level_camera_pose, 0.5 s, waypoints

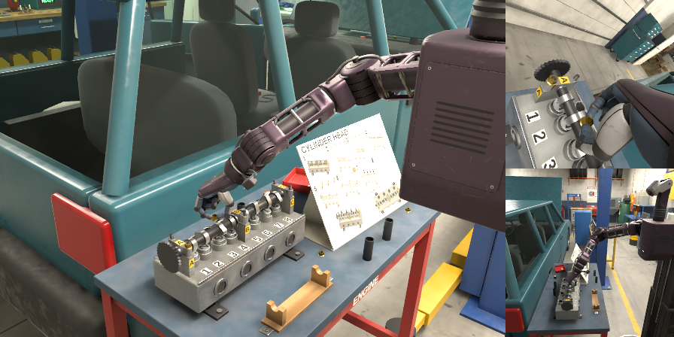R -78 559 956, -1 100 0, -99 -1 14, 4, tips 15 25 90, 16 47 92, 5 37 56, -8 35 50, -18 34 45. Base. Camera 1559, 1 41 91, 100 -2 0
R481640489499600500401499514004t500500500i500500500m500500500r500500500l500500500 B500500500

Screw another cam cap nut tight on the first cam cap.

R481640488499600500401499514000t500502498i501494497r500499500 B545472501
